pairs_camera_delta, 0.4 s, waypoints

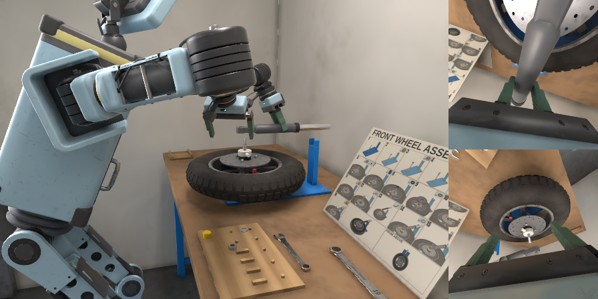R 21 -47 955, 16 71 69, -96 -5 28, 110. L 209 -79 1172, 43 90 13, -20 -4 98, 33. Base. Camera 449, -2 -97 -25

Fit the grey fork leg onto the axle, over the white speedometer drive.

R: position x=-1 y=-1 z=+0 rotation rx=+0.1 ry=+0.0 rz=-0.1 | L: position x=+11 y=+0 z=-5 rotation rx=-0.4 ry=-2.3 rz=-1.5 grip=-33 | base forward=+0 left=+0 turn_left=+0.0
